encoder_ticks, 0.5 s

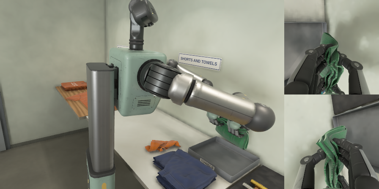R joints 70 34 -83 94 -51 -45 -56, 692 -106 215, 65 9 -76, -75 -5 -65, 9, tips 0 -12 143, 23 11 145, 0 14 147, -23 12 145. L joints 85 14 -104 89 -65 -46 -12, 668 33 216, 67 5 -74, 73 12 67, 9, tips 0 16 145, 23 -4 147, 0 -11 148, -23 -3 147. Torso joints 864. Base. Camera -227 -795 722, 36 88 -30, 93 -36 5
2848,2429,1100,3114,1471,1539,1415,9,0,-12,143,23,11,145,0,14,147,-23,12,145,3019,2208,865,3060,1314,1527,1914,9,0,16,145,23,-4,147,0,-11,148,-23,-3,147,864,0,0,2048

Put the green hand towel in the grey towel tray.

2826,2419,1060,3044,1595,1578,1311,0,0,-6,140,23,8,144,0,8,145,-23,9,144,2985,2181,836,2981,1392,1520,1862,0,0,3,140,23,1,144,0,0,144,-23,3,144,864,0,0,2048
